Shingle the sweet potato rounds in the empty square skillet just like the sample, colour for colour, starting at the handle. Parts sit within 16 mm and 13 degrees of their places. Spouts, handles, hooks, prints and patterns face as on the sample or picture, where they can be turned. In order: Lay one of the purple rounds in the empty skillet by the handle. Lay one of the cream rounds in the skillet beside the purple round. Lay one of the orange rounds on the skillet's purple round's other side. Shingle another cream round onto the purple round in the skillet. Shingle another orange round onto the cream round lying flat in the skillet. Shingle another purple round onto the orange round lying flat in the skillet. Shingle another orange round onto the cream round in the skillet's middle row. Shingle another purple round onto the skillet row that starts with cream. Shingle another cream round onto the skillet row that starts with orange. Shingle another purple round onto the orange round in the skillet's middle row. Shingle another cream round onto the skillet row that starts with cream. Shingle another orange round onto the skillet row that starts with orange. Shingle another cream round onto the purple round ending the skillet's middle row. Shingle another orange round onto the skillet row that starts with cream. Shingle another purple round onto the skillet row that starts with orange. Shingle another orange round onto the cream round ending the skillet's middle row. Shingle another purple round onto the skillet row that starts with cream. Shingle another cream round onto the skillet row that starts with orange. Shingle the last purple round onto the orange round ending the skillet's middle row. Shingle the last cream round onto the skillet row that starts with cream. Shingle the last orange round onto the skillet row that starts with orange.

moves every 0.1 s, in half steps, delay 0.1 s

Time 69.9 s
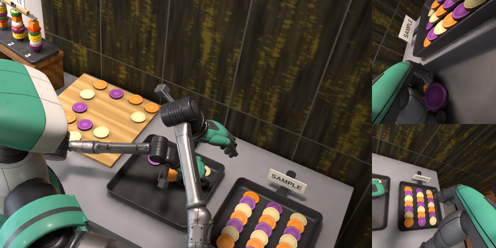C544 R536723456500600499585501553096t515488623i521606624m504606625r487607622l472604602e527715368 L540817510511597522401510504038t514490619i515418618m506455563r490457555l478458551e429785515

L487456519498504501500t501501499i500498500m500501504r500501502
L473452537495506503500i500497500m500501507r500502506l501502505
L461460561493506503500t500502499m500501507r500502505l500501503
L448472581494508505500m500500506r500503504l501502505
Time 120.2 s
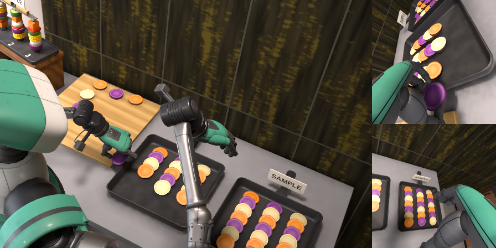C544 R536723456500600499585501553096t515488623i521606624m504606625r487607622l472604602e528715368 L482808523506599516402503520031t515485610i516423610m506455563r490457556l478458551e373775530

L566534462507510497500
L547544473507508497500
L524540484507506497500
L508532494505506497500t500495499i501504499
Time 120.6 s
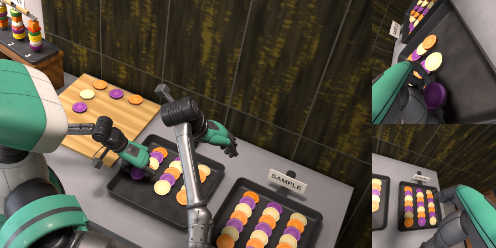C544 R536723456500600499585501553096t515488623i521606624m504606625r487607622l472604602e528715368 L496815514510597521404504527031t515485610i516423610m506455563r490457556l478458551e388784526

L502520499t500498500i500501500
L500510500t500501501i500500501
L499504498t500501502i500499503
L500498500t500502504i500499504
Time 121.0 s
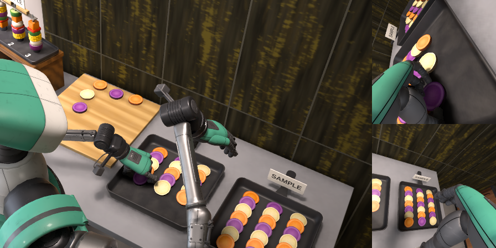C544 R536723456500600499585501553096t515488623i521606624m504606625r487607622l472604602e527715368 L498820514511597523405504530032t515485610i516422610m506455563r490457556l478458551e388785524

L499490498t499501505i500498505
L497488499t499503506i499497506
L497490499t501502504i500498504
Lt501503501i500497502m500501505r500502504l501502502
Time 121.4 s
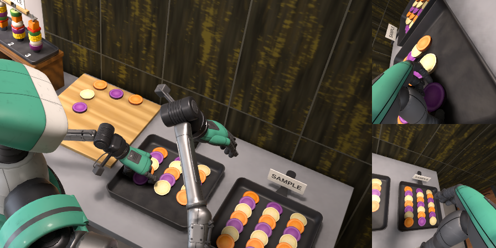C544 R536723456500600499585501553096t515488623i521606624m504606625r487607622l472604602e528715368 L497818513511597523405504529036t514488616i515419616m506455563r490457556l478458551e388784524

Lt501502500m500502507l500502505
Lt500502500i500497500m500502507r500502507l500501504
L500498500m500500506l500501502
L500486500m500500504r500500504l500500502
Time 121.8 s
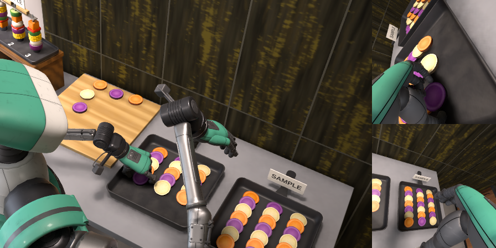C544 R536723456500600499585501553096t515488623i521606624m504606625r487607622l472604602e527715368 L497818513511597523405504529040t515491617i515416618m506457569r490459560l478460555e388784525

L498472505500498500500m500500503r500500502
L492458520498494501500m500500502r500500502
L483454539496490502500r500500502l501500502
L474460566496486502500
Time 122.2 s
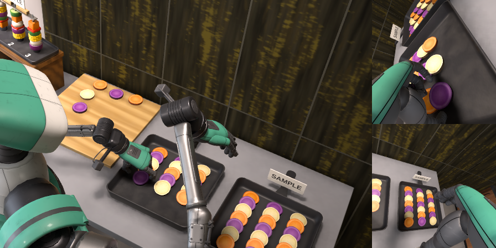C544 R536723456500600499585501553096t515488623i521606624m504606625r487607622l472604602e528715368 L497812515511597522404504527041t515491618i515415618m506457574r490460564l478460557e388783526

L466472585496486502500
L461484594496486500500l500500501
L461494599497484499500e456468515
L461498599498484501500e460472510
